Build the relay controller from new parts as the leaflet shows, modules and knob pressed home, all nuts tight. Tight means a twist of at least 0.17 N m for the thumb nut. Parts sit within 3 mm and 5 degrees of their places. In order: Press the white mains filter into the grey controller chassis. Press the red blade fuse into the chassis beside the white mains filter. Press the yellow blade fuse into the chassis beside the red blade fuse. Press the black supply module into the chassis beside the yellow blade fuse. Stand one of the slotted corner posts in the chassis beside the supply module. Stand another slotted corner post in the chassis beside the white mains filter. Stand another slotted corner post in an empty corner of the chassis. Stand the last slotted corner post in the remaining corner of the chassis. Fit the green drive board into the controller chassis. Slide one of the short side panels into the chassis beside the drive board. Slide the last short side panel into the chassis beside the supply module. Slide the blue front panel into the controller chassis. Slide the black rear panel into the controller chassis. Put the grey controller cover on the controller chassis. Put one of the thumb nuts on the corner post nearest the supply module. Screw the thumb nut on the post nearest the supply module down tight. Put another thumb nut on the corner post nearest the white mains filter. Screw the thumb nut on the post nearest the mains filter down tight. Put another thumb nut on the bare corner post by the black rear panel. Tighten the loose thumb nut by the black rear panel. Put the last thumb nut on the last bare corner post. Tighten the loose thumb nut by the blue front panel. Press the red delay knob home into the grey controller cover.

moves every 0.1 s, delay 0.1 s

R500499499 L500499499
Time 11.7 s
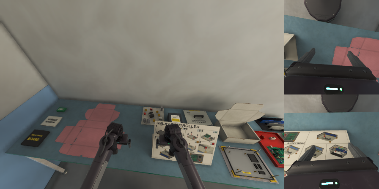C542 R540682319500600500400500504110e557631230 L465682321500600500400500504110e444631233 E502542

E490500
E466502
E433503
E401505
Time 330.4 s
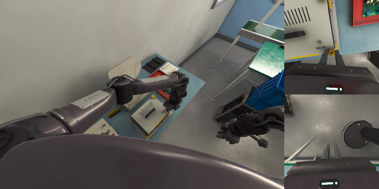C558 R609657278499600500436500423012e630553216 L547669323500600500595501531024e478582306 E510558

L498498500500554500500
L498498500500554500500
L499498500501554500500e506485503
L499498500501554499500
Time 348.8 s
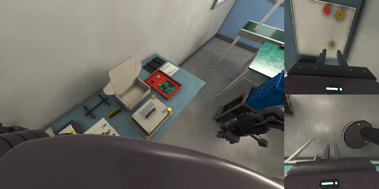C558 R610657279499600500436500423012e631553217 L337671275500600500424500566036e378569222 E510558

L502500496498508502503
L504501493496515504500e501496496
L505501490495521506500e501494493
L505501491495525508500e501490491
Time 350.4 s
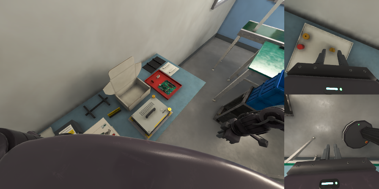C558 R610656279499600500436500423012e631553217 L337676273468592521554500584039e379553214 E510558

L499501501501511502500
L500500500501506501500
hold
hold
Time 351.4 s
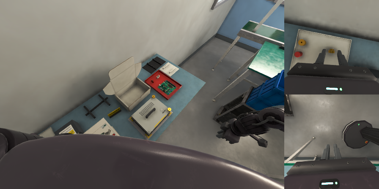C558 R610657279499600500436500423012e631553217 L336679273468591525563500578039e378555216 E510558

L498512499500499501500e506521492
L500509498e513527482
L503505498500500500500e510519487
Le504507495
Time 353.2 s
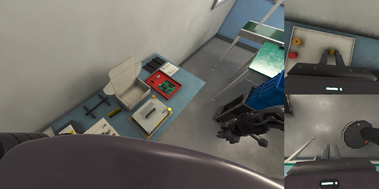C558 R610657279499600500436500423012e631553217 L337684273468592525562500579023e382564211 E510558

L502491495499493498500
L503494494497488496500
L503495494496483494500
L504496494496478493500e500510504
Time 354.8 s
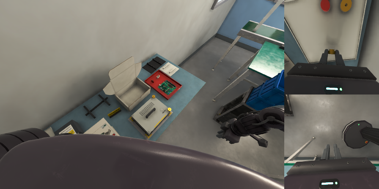C558 R610657279499600500436500423012e631553217 L344680268518598513440500580023e382578218 E510558

L502501504513480486500e506517504
L500501504514481487500
L500501504515482488500
L500501503514483490500
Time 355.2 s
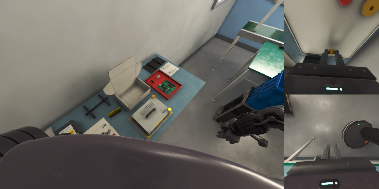C558 R610657279499600500436500423012e631553217 L344680270529587540419500559023e385584220 E510558

L499500503512486493500
L499500502509490496500
L500500501506494497500
L500500500504496498500
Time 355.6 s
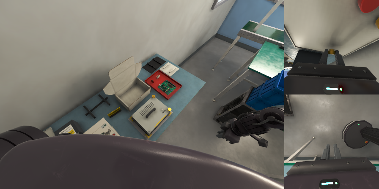C558 R610657279499600500436500423012e631553217 L344681271528577557410500544023e386588221 E510558

L499501501503496499500
L500503500503496499500
L500505500502498499500
L500506499
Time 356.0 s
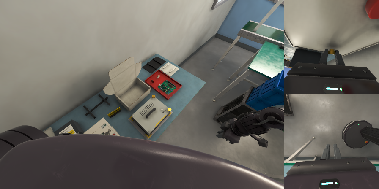C558 R610657279499600500436500423012e631553217 L344682271527574561408500540023e386589223 E510558

L500503500
hold
L500500499
hold
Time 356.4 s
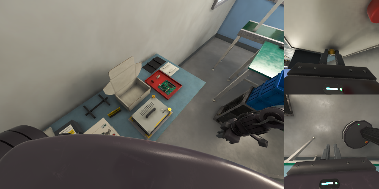C558 R610657279499600500436500423012e631553217 L344683271527574561408500540023e386589224 E510558

hold
L500500499500500500513
hold
hold
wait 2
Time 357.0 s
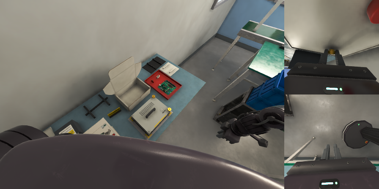C558 R610657279499600500436500423012e631553217 L343683271527574561408500540036e386589225 E510558

hold
hold
hold
L502496500499500500500
L501491499496500502500
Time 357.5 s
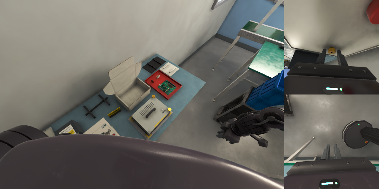C558 R610657279499600500436500423012e631553217 L344683272527575561408500540036e386589223 E510558

L499488496491501504500
L499487496486501506500e508490473
L499488497482501508500e503482476
L499491497479501510500e496476484
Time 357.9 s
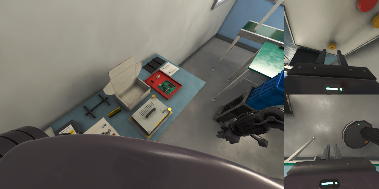C558 R610657279499600500436500423012e631553217 L343678271520588544409500541036e389585212 E510558

L499493497478501511500e490475494
L499494497478502510500
L499494498481502509500
L499494498484501508500
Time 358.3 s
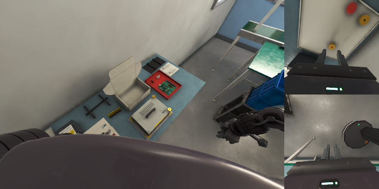C558 R610657279499600500436500423012e631553217 L342675269506599513410500543036e385576212 E510558

L499495497488500506500
L500497498493501503500
L501499498497501501500
hold
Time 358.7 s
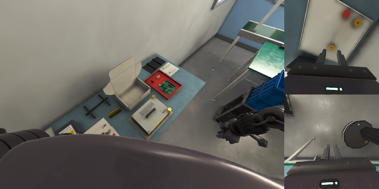C558 R610657279499600500436500423012e631553217 L342674269500600500410500544036e382574215 E510558

L500499499
hold
L500499499500498500500
L500498499500492500500
L500497499500485500500
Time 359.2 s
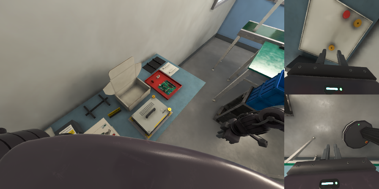C558 R610657279499600500436500423012e631553217 L342674269500600500408500539036e382574215 E510558

L501499499500483500500e498497501
L501502499500485500500
L500501499500491500500
L500500499
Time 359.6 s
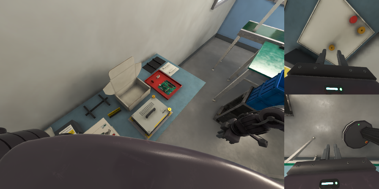C558 R610657279499600500436500423012e631553217 L342674269500600500402500519036e382574215 E510558

hold
hold
L500504499
L500510498
L500517499
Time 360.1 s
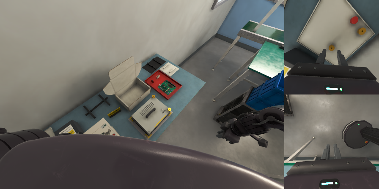C558 R610657279499600500436500423012e631553217 L342676269500600500402500519036e382575216 E510558

L501521499
L501518499
L500512499
L500505499
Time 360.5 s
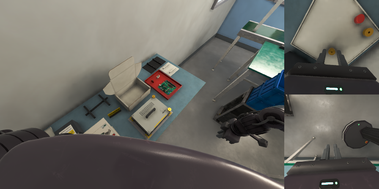C558 R610657279499600500436500423012e631553217 L342684268500600500402500519036e382578219 E510558

hold
hold
L500500498500500500464
hold
hold
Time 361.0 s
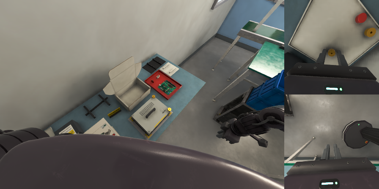C558 R610657279499600500436500423012e631553217 L342685268500600500402500519036e382578219 E510558

hold
hold
hold
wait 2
L501493499
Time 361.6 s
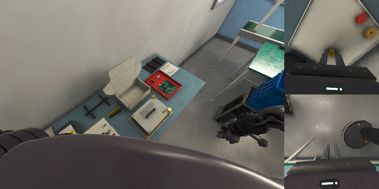C558 R610657279499600500436500423012e631553217 L342685268500600500402500519023e382578219 E510558

L501485500
L502475501
L506466503
L515459510e498479490
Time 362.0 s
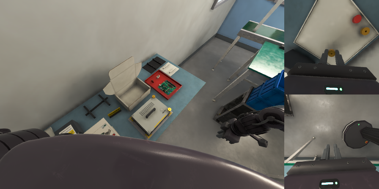C558 R610657279500600500436500423012e631553217 L343674269500600500402500519023e382573215 E510558

L525458518500501500500e494469494
L535462525e490465503
L541468529500501499500e489469511
L543472532500501499500e489472516
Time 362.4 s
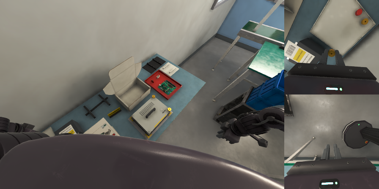C558 R610657279499600500436500423012e631553217 L357658280500600500402500520023e378559216 E510558

L544475533500502500500e489477521
L545479533e489483527
L546483533500501499500e489487531
L548485532500502499500e490494535
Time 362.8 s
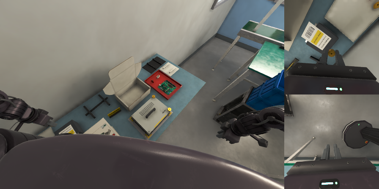C558 R610657279499600500436500423012e631553217 L377648295500600500403500522023e373551227 E510558

L550488531
L552490528501501500500
L553490525501502500500
L555492520
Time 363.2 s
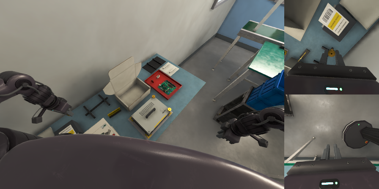C558 R610657279499600500436500423012e631553216 L400644308499600500403499525023e371551245 E510558

L557494516500502499500
L558496513
L559496511500502499500
L559497510500502500500e518499560
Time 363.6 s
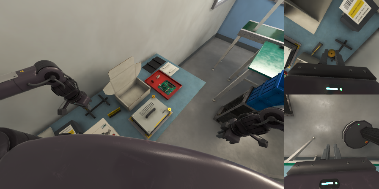C558 R610657279499600500436500423012e631553216 L426642314500600500404500528023e374552268 E510558

L559499509e525497562
L559500509500501500500e532498560
L559502507500502499500e537500555
L560503505e543496553
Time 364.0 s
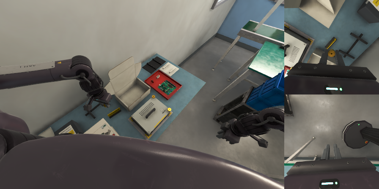C558 R610657278499600500436500423012e631553216 L452642318500600500405500530023e387551294 E510558

L559505503500501499500e549496549
L557509498501502500500e552501542
L552515491e550508533
L539524484
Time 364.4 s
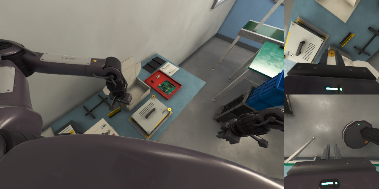C558 R610657278499600500436500423012e630553216 L477646318499600500405499532023e409551312 E510558

L524532480
L510535485
L502533493
L499524498
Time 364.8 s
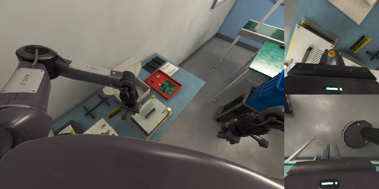C558 R610657278499600500436500423012e630553216 L484661312500600500405499532023e418561316 E510558

L499515499
L499507499
hold
L499499499
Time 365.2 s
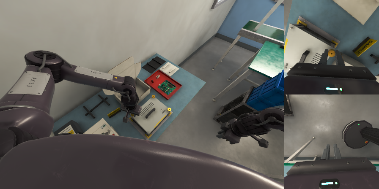C558 R610657278499600500436499423012e630553216 L484666312500600500405500532023e418563315 E510558

hold
L499499500
hold
L499499500
L498499500
L498499500
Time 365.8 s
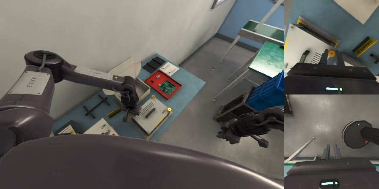C558 R610657278499600500436499423012e630553216 L484665312500600500405500532023e418563315 E510558

hold
hold
L500503500
L501506500
L500507499
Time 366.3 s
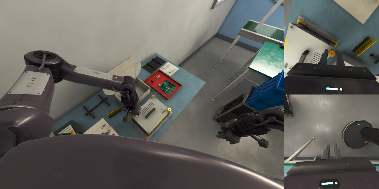C558 R610657278499600500436500423012e630553216 L485666313500600500405500532023e419564315 E510558

L499507499
L499506499
L499509499
L499509499499500499500
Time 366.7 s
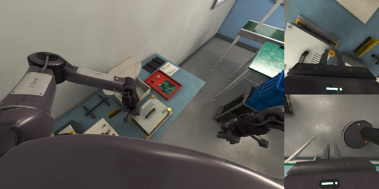C558 R610657279499600500436500423012e630553217 L485668313500600501405499532023e420565316 E510558

hold
hold
hold
hold
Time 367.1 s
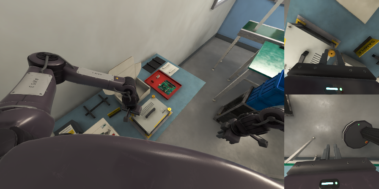C558 R610657279499600500436500423012e631553217 L485668314500600500405500532023e419565316 E510558

L498506499
L498504499
L498502499
hold
L498501499
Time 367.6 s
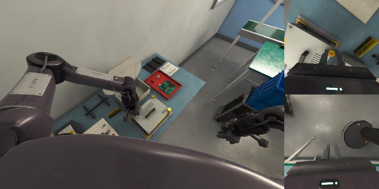C558 R610657278499600500436499423012e630553216 L485668313500600500405501532023e418565315 E510558

L498501498
hold
L498501499
hold
L498502499
L499502500
L499502499
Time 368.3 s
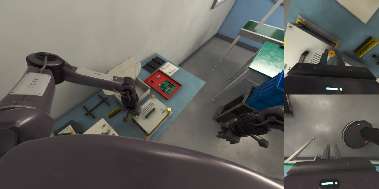C558 R610657278499600500436500423012e630553216 L485668313501600500405501532023e418565315 E510558

L500502498
hold
L499501498
L499501497
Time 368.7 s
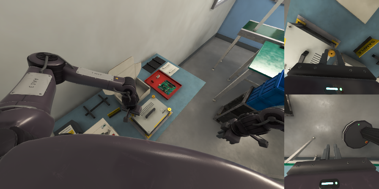C558 R610657278499600500436500423012e630553216 L485668313500600500405500532023e419565315 E510558

hold
L498501497
L497502498
L496502499
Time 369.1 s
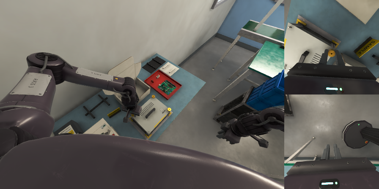C558 R610657278499600500436500423012e630553216 L485668312501600500405501532023e418565315 E510558

L496502500
L496502501
L497501502
L498502502
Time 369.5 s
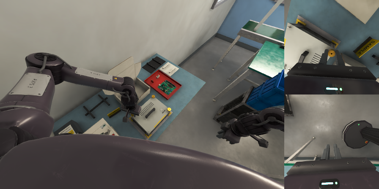C558 R610657278499600500436500423012e630553216 L484668313501600499405501532023e418565315 E510558

L499501501
L499501500
hold
L499502500
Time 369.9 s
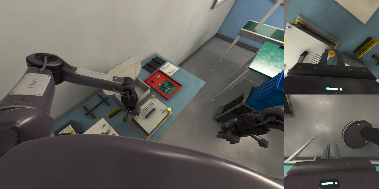C558 R610657278499600500436500423012e630553216 L484668313500600499405501532023e418565315 E510558

hold
L499501500
L499501499501500499500
L499501499
